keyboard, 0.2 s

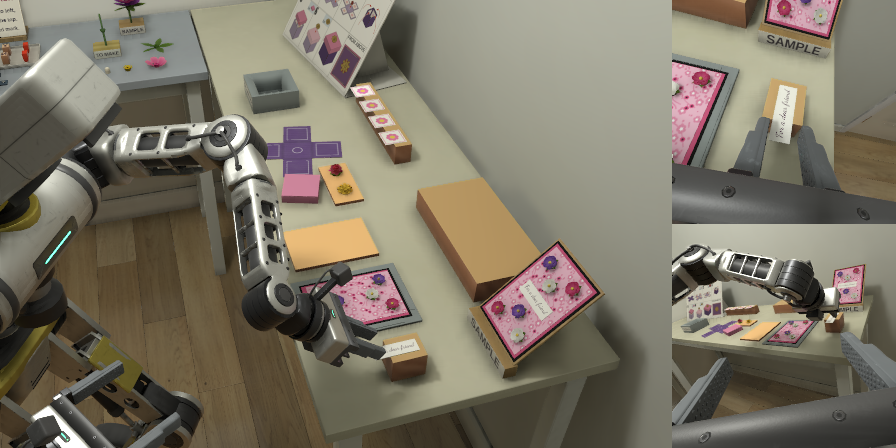R -250 749 533, 66 7 75, 75 2 -66, 110. L 59 847 705, 72 65 22, 29 0 -96, 30. Base. Camera 929, 0 65 76, 100 0 0

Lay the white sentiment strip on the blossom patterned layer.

L> d7 f9 w2 e1
